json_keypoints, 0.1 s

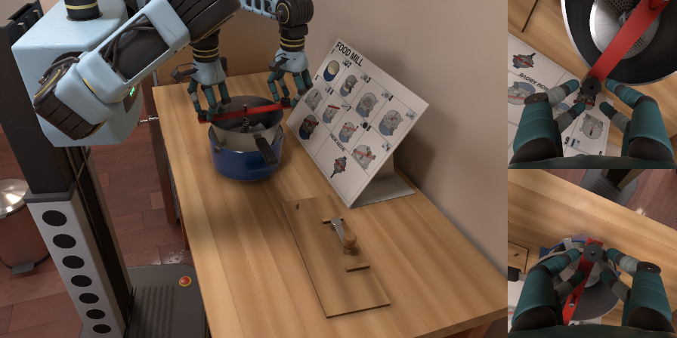R 288 37 184, 0 0 -100, -55 84 0, 35, tips 19 -25 131, 19 27 131, -19 18 129, -19 -19 130. L 496 90 181, 0 0 -100, -75 66 0, 35, tips 19 25 131, 19 -26 131, -19 -18 129, -19 19 130. Base. Camera 319 -849 680, 7 79 -61, 100 -9 0
{"right": {"points": [288.5, 37.5, 303.7, 303.4, 13.8, 183.8, 273.1, 60.1, 183.7], "thumb": [18.7, -24.6, 131.2], "index": [18.6, 27.0, 131.3], "middle": [-18.6, 18.3, 129.3], "ring": [-18.6, -18.6, 129.5]}, "left": {"points": [496.6, 89.6, 301.0, 475.6, 107.9, 181.1, 516.7, 71.5, 180.9], "thumb": [19.0, 25.2, 131.1], "index": [18.6, -25.9, 130.9], "middle": [-18.6, -18.1, 129.4], "ring": [-18.6, 18.5, 129.6]}, "base": [0.0, 0.0, 0.000]}

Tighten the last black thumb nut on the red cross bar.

{"right": {"points": [288.4, 37.5, 303.7, 302.7, 14.7, 183.8, 273.5, 59.1, 183.6], "thumb": [18.7, -25.3, 131.2], "index": [18.6, 24.4, 131.3], "middle": [-18.6, 22.8, 130.5], "ring": [-18.6, -23.9, 131.0]}, "left": {"points": [495.4, 90.0, 301.1, 474.5, 106.4, 181.2, 516.2, 73.7, 181.1], "index": [18.6, -24.5, 131.3], "middle": [-18.6, -23.6, 130.8], "ring": [-18.6, 23.6, 131.0]}, "base": [-0.1, 0.1, 0.000]}
